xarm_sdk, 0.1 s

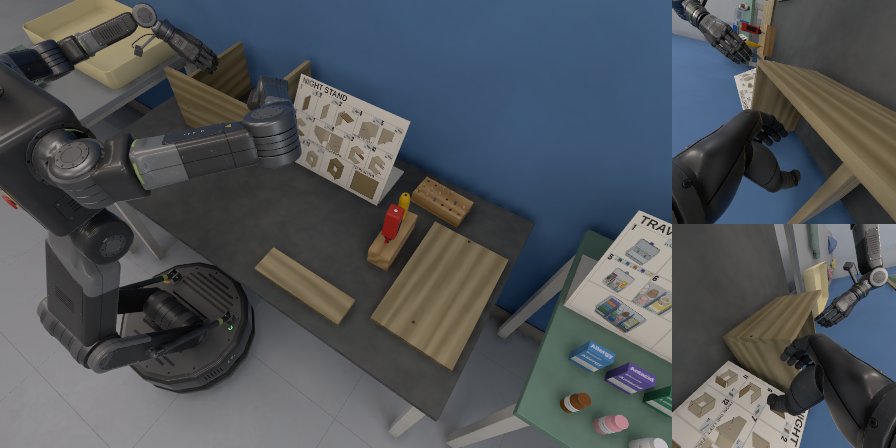R 547 -134 270, 57 3 -82, -16 98 -8, 56, tips 15 12 124, 21 82 125, 4 83 125, -12 83 122, -27 85 109. L 610 232 261, 57 2 -82, 10 99 9, 56, tips 15 -12 124, 21 -82 125, 4 -82 125, -13 -82 122, -27 -85 109. Base. Camera -104 -843 1050, 46 33 -83, 58 -81 0
right.set_servo_cartesian([547.3, -133.8, 269.6, -174.2, 34.7, -167.2])
right.set_gripper_position(495)
right.move_thumb(15.2, 11.6, 124.4)
right.move_index(21.1, 82.4, 125.4)
right.move_middle(4.0, 82.5, 125.1)
right.move_ring(-12.2, 82.9, 121.9)
right.move_little(-27.4, 84.6, 109.0)
left.set_servo_cartesian([609.9, 232.3, 260.9, 173.8, 34.4, 170.8])
left.set_gripper_position(493)
left.move_thumb(14.9, -11.5, 124.1)
left.move_index(20.8, -81.9, 125.1)
left.move_middle(4.0, -82.4, 125.4)
left.move_ring(-13.0, -82.3, 121.8)
left.move_little(-27.4, -85.2, 109.4)
base.move(0.0, 0.0, 0.0)

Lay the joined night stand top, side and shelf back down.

right.set_servo_cartesian([551.1, -125.7, 274.4, -174.1, 34.7, -167.1])
right.set_gripper_position(496)
right.move_thumb(15.3, 11.3, 124.4)
right.move_index(21.1, 82.5, 125.4)
right.move_middle(4.0, 82.6, 125.1)
right.move_ring(-12.2, 82.8, 121.8)
right.move_little(-28.0, 84.7, 109.0)
left.set_servo_cartesian([609.7, 237.6, 258.7, 173.9, 34.5, 170.9])
left.set_gripper_position(490)
left.move_thumb(15.1, -11.8, 124.0)
left.move_index(20.7, -82.1, 125.1)
left.move_middle(4.1, -82.5, 125.3)
left.move_ring(-13.0, -82.5, 121.8)
left.move_little(-27.3, -85.2, 109.4)
